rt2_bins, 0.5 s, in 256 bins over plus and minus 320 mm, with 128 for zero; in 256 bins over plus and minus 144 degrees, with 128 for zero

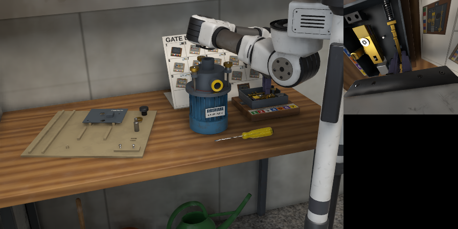R 442 -471 51, 0 -1 -100, 69 -72 0, 8. Base. Camera 10 1050 663, 46 -79 -41, -88 -48 -5

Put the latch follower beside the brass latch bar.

0 128 128 128 128 128 128 203 128 128 128
